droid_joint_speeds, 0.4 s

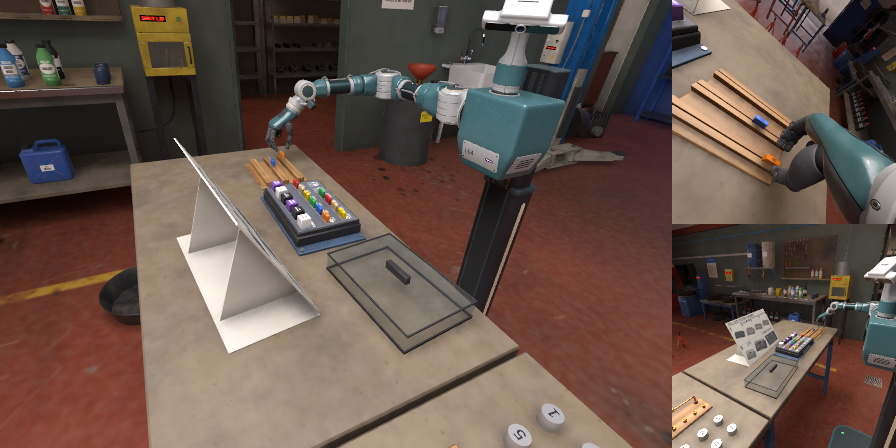R joints 83 90 -87 82 96 -50 -10, 502 -560 61, 0 0 -100, 100 0 0, 29, tips 15 25 124, 24 69 125, 7 69 125, -10 41 66, -21 39 59. Torso joints 637. Base. Camera 939 694 545, -41 -74 -53, -89 46 5

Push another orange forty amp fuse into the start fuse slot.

[-0.05, -0.01, -0.03, -0.02, 0.04, 0.08, -0.04, 0.79, 0.000, 0.012, 0.000, -0.001, -0.010, 0.000, -0.002, -0.010, 0.003, 0.000, 0.000, 0.000, 0.000, 0.000, 0.000, 0.000, 0.000, 0.000, 0.000]
